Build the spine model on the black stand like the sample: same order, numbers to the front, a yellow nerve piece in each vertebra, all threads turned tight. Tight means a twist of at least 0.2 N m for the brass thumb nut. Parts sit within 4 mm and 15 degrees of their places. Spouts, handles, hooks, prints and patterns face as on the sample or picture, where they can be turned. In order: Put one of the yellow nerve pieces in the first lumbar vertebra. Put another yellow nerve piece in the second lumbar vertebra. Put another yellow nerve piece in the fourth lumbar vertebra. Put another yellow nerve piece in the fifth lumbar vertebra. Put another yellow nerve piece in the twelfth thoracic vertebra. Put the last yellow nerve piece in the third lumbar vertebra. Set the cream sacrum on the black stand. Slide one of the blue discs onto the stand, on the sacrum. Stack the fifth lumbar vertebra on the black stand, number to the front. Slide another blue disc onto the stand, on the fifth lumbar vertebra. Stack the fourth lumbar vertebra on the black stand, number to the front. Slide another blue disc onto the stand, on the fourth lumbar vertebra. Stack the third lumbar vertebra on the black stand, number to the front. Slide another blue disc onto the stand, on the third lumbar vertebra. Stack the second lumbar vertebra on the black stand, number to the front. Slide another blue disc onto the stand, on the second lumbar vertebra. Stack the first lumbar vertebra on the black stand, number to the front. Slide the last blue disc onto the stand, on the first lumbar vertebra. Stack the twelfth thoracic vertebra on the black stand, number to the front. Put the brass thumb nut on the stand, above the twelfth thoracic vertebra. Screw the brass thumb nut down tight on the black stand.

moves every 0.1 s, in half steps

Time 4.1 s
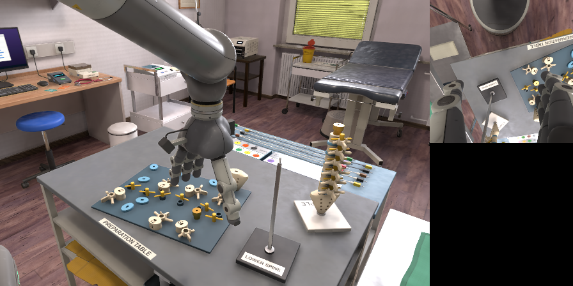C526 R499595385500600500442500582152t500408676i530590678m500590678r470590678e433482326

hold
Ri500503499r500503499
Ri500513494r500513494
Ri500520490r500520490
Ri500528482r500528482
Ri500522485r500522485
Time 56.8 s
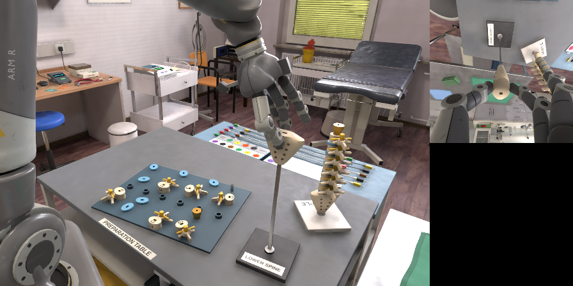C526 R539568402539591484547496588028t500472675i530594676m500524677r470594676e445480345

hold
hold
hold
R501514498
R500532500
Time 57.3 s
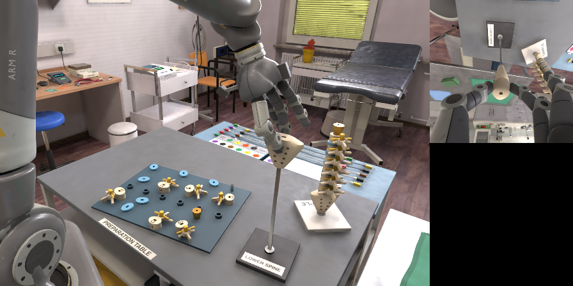C526 R539571401539591484547496588028t500472675i530594676m500524677r470594676e445480345

R500556500
R500574500
R500584500e506510534
R501590498
R503592499
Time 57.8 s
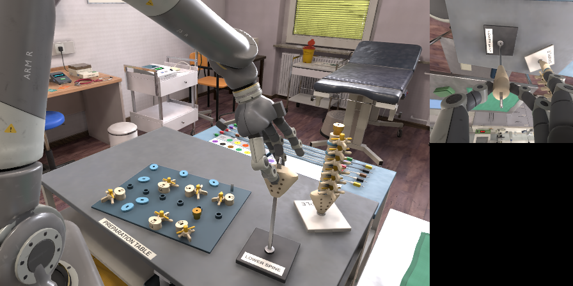C526 R539593402539591483547496588028t500473675i530594676m500524677r470594676e447483353

R503592499
R501590498
R501590498
R501592498
R503590499
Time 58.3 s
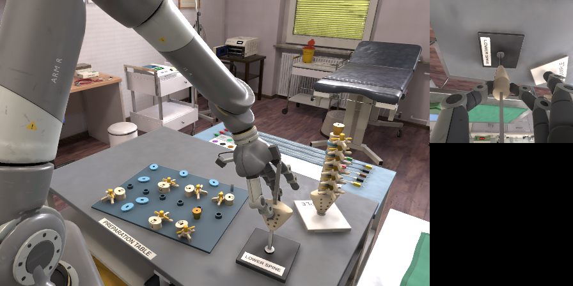C526 R539618402539591483547496588028t500473675i530594676m500524677r470594676e453489367

R503578499
R501564498
R501544498502506501500
R503526499502512501500
R503516499501512498500
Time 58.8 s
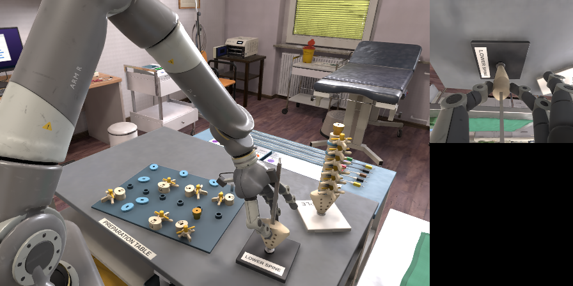C526 R539631402538591482552496586028t500473675i530594676m500524677r470594676e457495376

R503514499500510500500
R503508499500506500500
hold
hold
Rt500513496
Rt500503502i500505498m500491499r500505498
